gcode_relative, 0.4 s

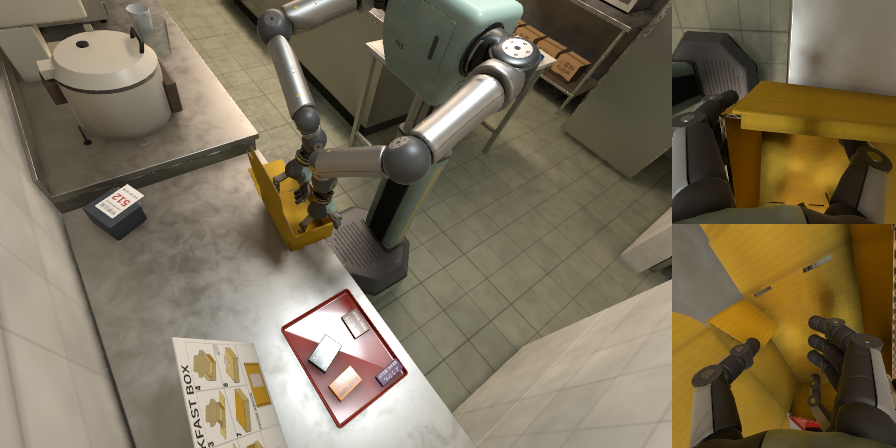R 481 -45 870, 35 -2 -94, -84 43 -32, 56, tips 0 -38 145, 23 36 147, 0 36 146, -23 36 146. L 435 97 817, 0 6 -100, 100 -3 -1, 110, tips 0 70 143, 23 -59 147, 0 -58 147, -23 -58 147. Base. Camera 868 598 1780, -42 -41 -81, -82 55 15

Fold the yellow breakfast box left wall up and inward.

T1 G91 G1 X-33.1 Y-49.0 Z48.8 A1.0 B0.3 C15.0 S56.0
T1 M100 (thumb) 0.0 1.0 -0.1
T2 G91 G1 X0.0 Y0.0 Z0.0 A0.0 B0.0 C0.0 S94.7
T2 M100 (thumb) 0.0 2.6 -0.5
